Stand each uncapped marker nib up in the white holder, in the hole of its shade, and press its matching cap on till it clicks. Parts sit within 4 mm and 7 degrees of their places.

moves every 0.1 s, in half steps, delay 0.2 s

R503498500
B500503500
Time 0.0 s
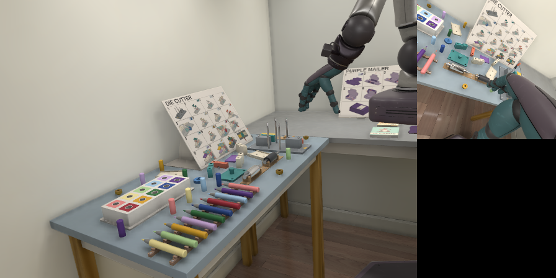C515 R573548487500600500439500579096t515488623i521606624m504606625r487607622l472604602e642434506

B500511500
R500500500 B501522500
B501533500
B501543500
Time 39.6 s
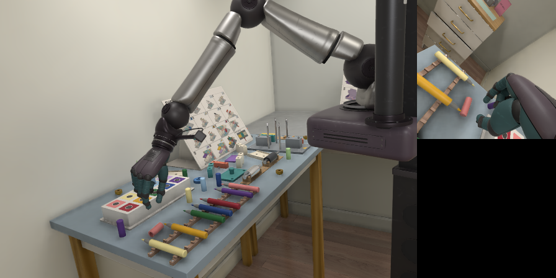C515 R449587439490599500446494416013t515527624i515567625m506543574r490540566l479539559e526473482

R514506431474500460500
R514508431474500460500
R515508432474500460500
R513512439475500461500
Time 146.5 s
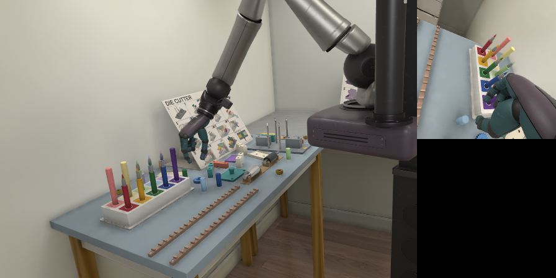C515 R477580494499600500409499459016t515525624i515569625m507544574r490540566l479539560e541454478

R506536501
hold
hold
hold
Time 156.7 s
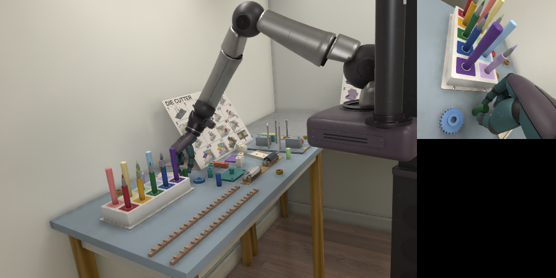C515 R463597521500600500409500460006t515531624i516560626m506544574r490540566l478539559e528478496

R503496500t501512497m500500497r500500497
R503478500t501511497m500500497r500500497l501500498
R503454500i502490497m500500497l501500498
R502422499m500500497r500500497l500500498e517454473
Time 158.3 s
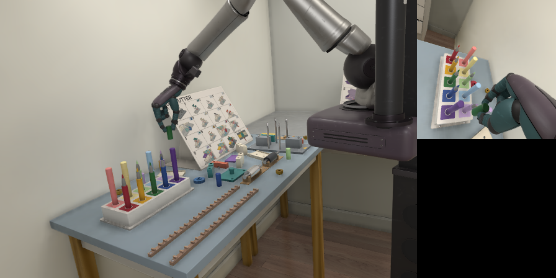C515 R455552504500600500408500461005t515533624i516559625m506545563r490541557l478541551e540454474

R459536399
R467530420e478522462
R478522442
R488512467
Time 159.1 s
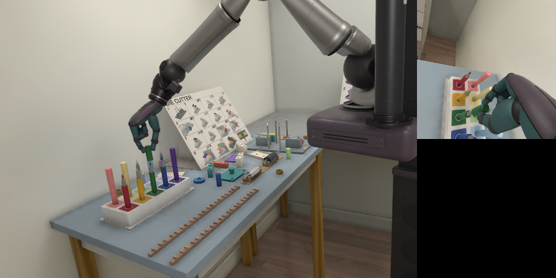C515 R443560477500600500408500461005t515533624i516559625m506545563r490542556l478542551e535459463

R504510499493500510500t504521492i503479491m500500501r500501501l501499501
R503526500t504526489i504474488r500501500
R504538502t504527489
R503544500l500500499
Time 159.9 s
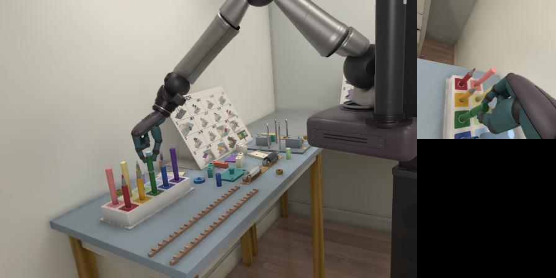C515 R443569477496600497408495461003t516534624i517559625m507545563r490543556l478541551e533461468

hold
hold
R504504499t503519493i504480492
R504498499t501507498i501493498
Rt500499500i499501500
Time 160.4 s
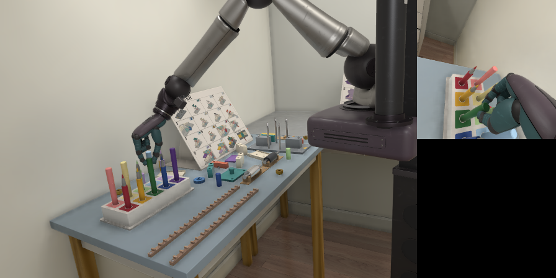C515 R442570477495600497408494462003t516534624i516559625m507545563r490543556l478541551e532463469

R504494499t500497500i497503500
R504480499t501495500i499505500
R510466500t500492500i498508499m500499505r500498503l500499503e512484486
R532462514m500499506r500497504e524472492
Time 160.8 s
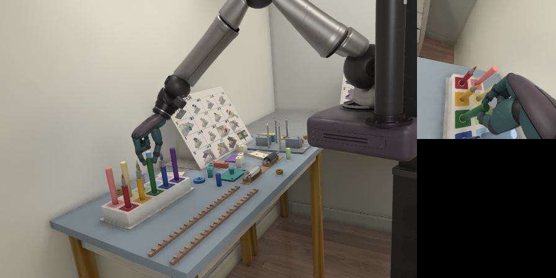C515 R442570477496600497408495462006t515532624i516561626m507545562r490543556l478541551e532462469

R560470528t499496501i499504500m500500506r500498506l501498506
R587490546502500499500m500500503l501499503
R603508554m500500502r500500503
R610526554502500496500t500501500m500500502r500500502l500500502
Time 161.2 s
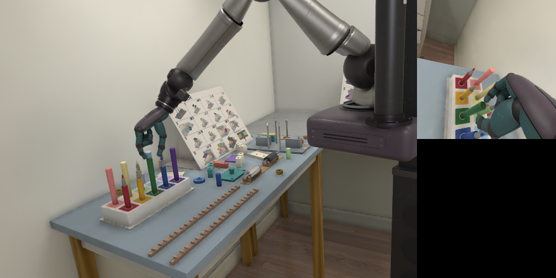C515 R447565478496600497408495461017t515524624i515569625m507544568r490540560l478540554e536458468

R610536554m500500502r500500502e528482536
R607546553502498496500m500500502r500500502
R605552553502498496500m500500502r500500502l501500502
R602558552m500500502r500500502
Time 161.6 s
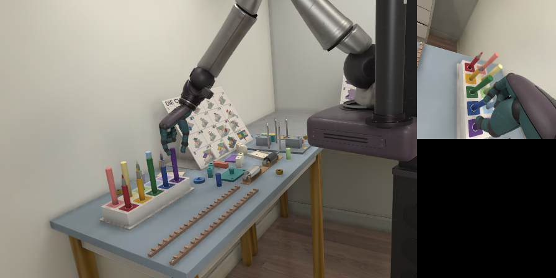C515 R464568488497600498408496462017t515525625i515569625m507544570r490540564l478539557e543452475

R599564549m500500502
R592566545500498497500m499500502l500500501e491520546
R578566537
R553560526503500498500
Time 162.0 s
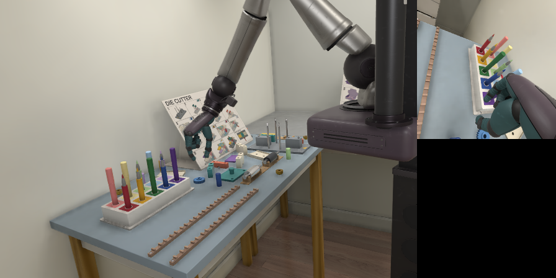C515 R482578496498600499408498461016t515525624i515569625m507544573r490540566l479539559e545453483

R529550513m500500501
R513530505502500499500
R506514501
R503502500
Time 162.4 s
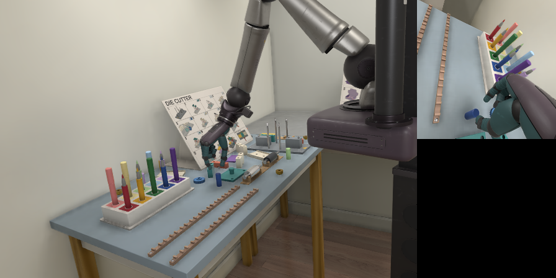C515 R492588501499600500408500460016t515525624i515569625m506543574r490540566l479539560e542457489

hold
hold
R503514500
R503528500
R503536500
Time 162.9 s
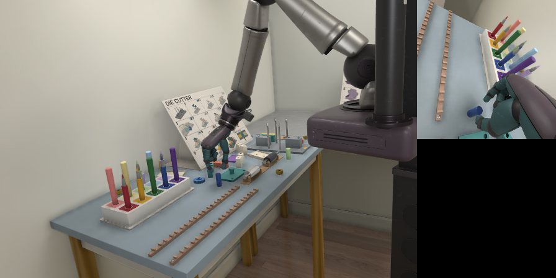C515 R492590502500600500408500460016t515525624i515569625m506543574r490540566l479539560e541458490

R503534500
R502522499
R502510499
hold
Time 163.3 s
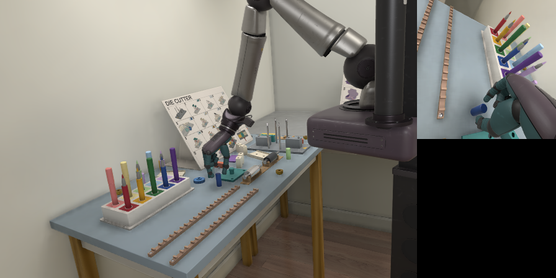C515 R492596502500600500408500460016t515525624i515569625m506543574r490540566l479539560e539462492

hold
Rt500505500i500495500
hold
Rt500505500i500495500
Rt500505500i500495500
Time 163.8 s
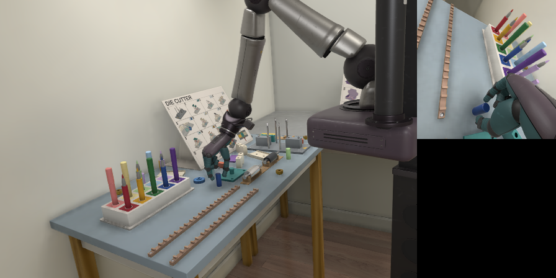C515 R492597502500600500408500460015t515526624i515568625m506543574r490540566l479539560e538463493

Ri500495500
Rt500504500i501495500
Rt500501500i500498500
Rt500505498i501495498m500500499r500500499l500500499
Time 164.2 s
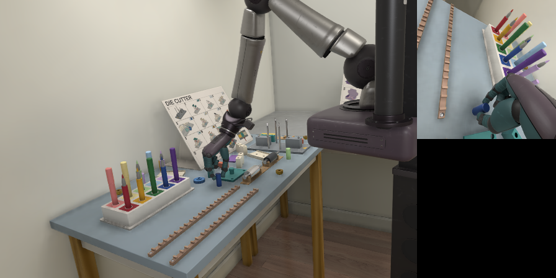C515 R492597502500600500408500460006t515532625i515562626m506543574r490540566l479539560e538463493

Rt500509497i501491497m500500497r500500497l501500497
Rt501512496i502489496
R503496500m500500497r500500497
R503478500m500500497r500500497l501500497
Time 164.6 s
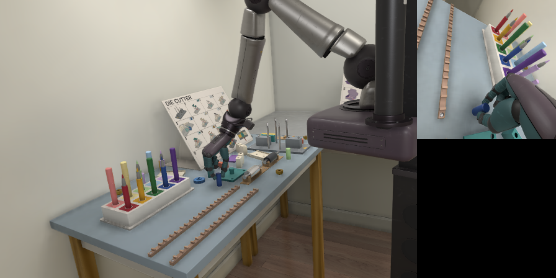C515 R492597502500600500408500460004t515533624i516560625m506544573r490540565l478539559e538463493

R502456499m500500497
R492424496m500500497r500500497
R479402491m500500497r500500497l500500498e542440452
R453396482e537446442
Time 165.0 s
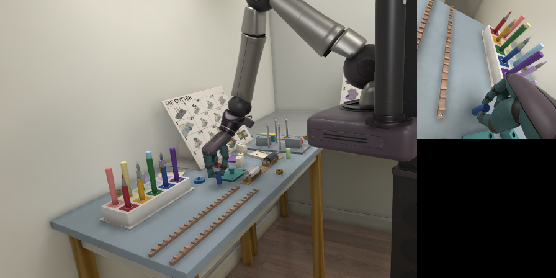C515 R492594502500600500408500460004t515533624i516560625m506544570r490540561l479539555e539461492

R429402473500502500500m500500497r500501497l500501498e523462439
R408412465e511478443
R400418464m500500497l500501499e500488446
R396420461e493496449
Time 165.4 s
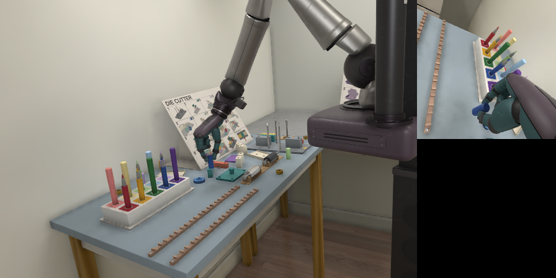C515 R485578499500600500408500460004t515533624i516560625m506544567r490540559l479539553e546452483

R398424460m500501498r500501499l500501499e485504452
R398438460e476514456
R404458463500502500500
R421482468t502511497r499501499
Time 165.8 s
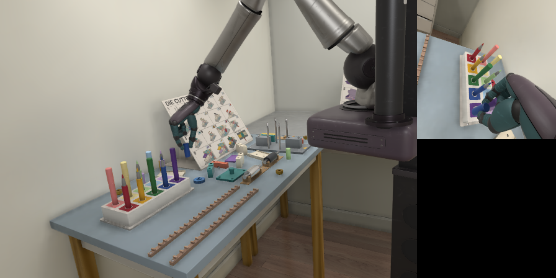C515 R467564493500600500408500461004t515533624i516560625m506544564r490541557l479541552e545451474

R441498476
R466504487
hold
hold
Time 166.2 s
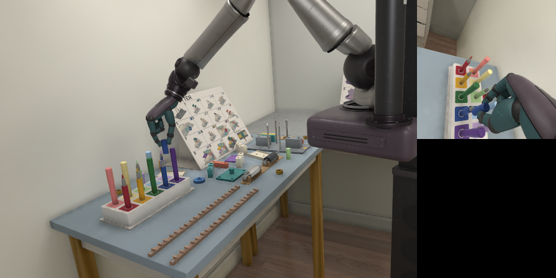C515 R452560488501600500408501461004t516533624i516560625m506545563r490542556l478541551e539455469

hold
hold
R504504499501500504500t502517494i503483493r500501500
R504510499500500507500t503526489i504474488
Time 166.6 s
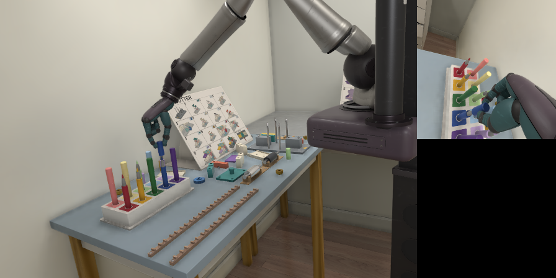C515 R450560487500600500408500462004t516534624i516560625m506545563r490542556l478541551e538456469

R504524499t503527489
R503536500
R503544500
R503542500
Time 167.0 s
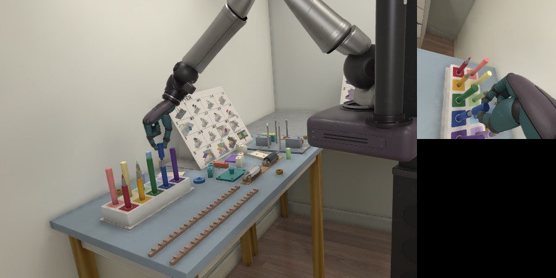C515 R450563487497600500408498462003t516534624i518559625m506545563r490543556l478541551e538456471

R502534499
R503526498
R503514500e490508500
R504510499e492506496
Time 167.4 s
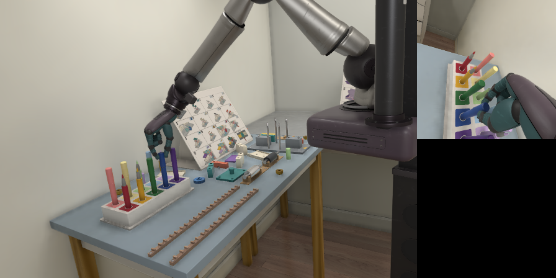C515 R450570487497600500408498461003t516534624i517560625m506545563r490543556l478541551e535459473

hold
hold
hold
R504504499t502514495i501486495
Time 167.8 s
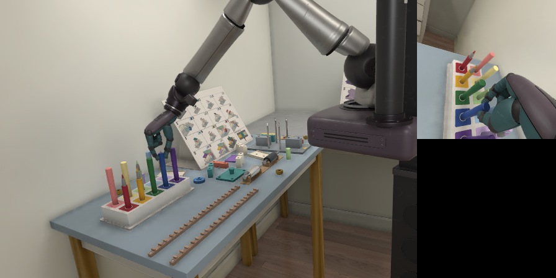C515 R450570487497600500408497462003t516535624i517560625m506545563r490543556l478541551e535460473

R504498499t500499500i500499500
Rt500498500i500502500
R504494499t500496500i500504500
R506480501t500493500i500508500m500499503r500499502l500499502
R510462503t500492500i499509500m500499506r500498504l501497503
R534452517t500495500i499505500r500499503l500498505
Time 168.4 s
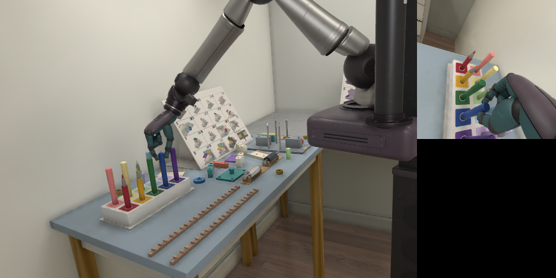C515 R450570487497600500408498462007t515532624i517562625m506545563r490543556l478541551e535460473

R562454532i498501500m500500506r500499507l500499503
R591468551m500500506l500500502e553456519
R608480561r500499505l501500502e555460522
R617488564m500500502r500500502
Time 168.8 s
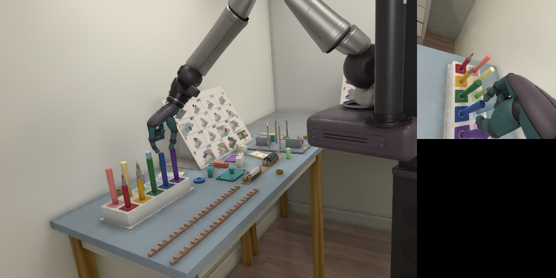C515 R455564489497600500408497461017t515525624i516569625m506544569r490541561l478539555e540455473

R618490565m500500501l501500502
R618492565l500500502
R618496565
R618500565500498497500e539480524
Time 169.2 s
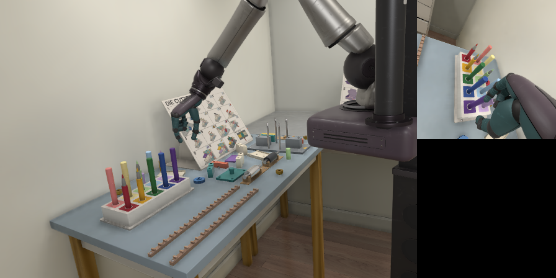C515 R473561500497600500408497462017t515525624i515569625m506544573r490541566l479539557e550448477

R618506565e534486523
R618512565e526492526
R618516565
R617520564499500498500
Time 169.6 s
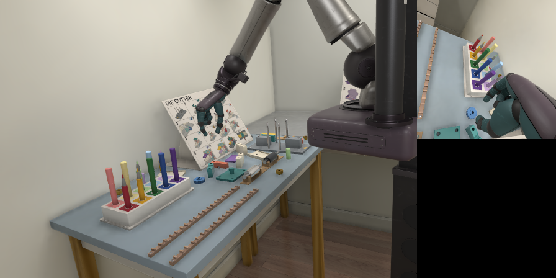C515 R493561511497600500408498461016t515525624i515569625m506543574r490541566l478539559e558444482

R617526564
R614532563
R614536563e501518553
R613540562
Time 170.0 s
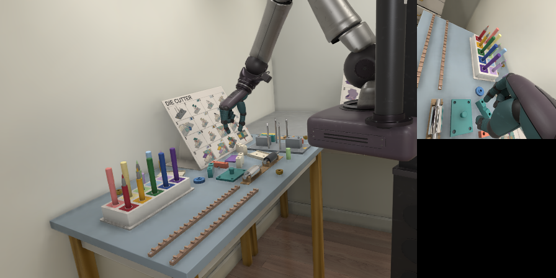C515 R513564522498600500408498461016t515525624i515569625m506543574r490541566l478539559e562443488

R612544560500498497500
R610548561
R610550561
R610550561e508546580
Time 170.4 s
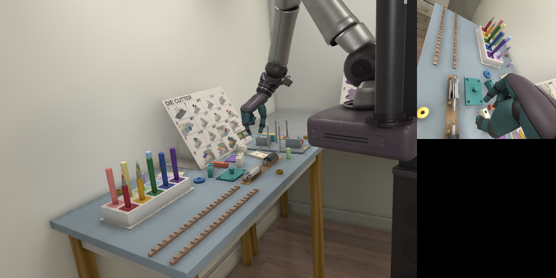C515 R532571532498600500408498461016t515525624i515569625m506543574r490541566l478539559e563447498

R608550558e511550581
R601550555e514552578
R588552547e516552574
R562550534
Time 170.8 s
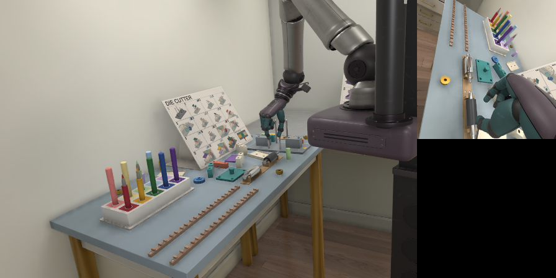C515 R551580542499600500408499460016t515525624i515569625m506543574r490541566l478539559e565454512

R536546519
R515532507
hold
hold
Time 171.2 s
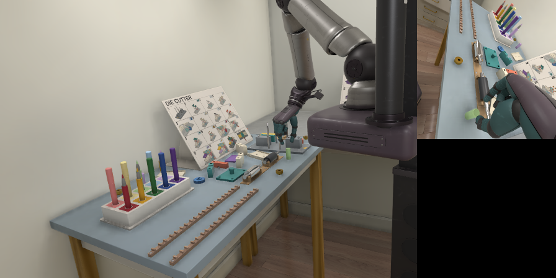C515 R563588549499600500408499460016t515525624i515569625m506543574r490541566l478539559e567462523

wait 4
R500500497
hold
hold
R499512498
R499526498
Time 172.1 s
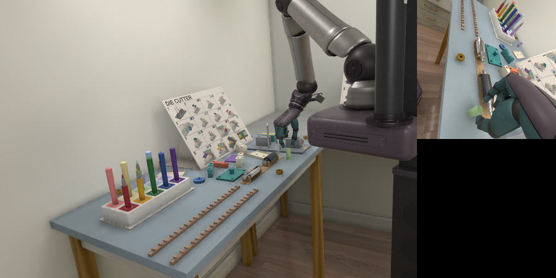C515 R563591549499600500408499460016t515525624i515569625m506543574r490541566l478539559e567464524

R499534498
R500534497
R500522497
hold
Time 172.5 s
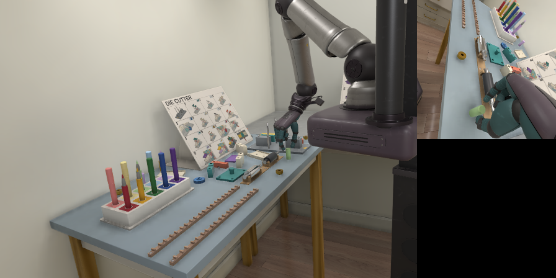C515 R563594549499600500408499460016t515525624i515569625m506543574r490541566l478539559e567466526

R500502500
hold
hold
Rt500504500i500495500
hold
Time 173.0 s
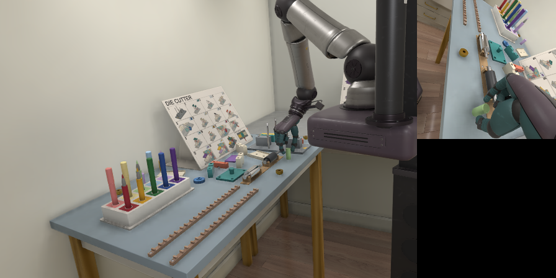C515 R563597549499600500408499460016t515525624i515569625m506543574r490541566l478539559e567468528

Ri500495500
Rt499503500i500495500
Ri500495500
Rt500503500i501495500
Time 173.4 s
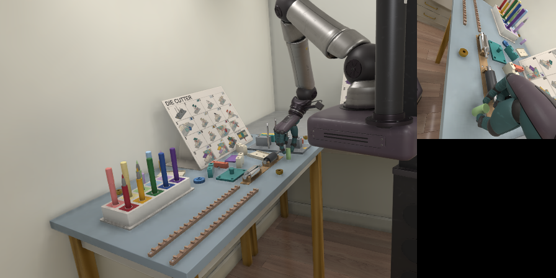C515 R563597549499600500408499460010t515529624i515564625m506543574r490541566l478539559e567468528

Rt500503500i500495500
Rt500503500
Ri501496499
Rt501507498i501492497m500500498r500500498l501501499
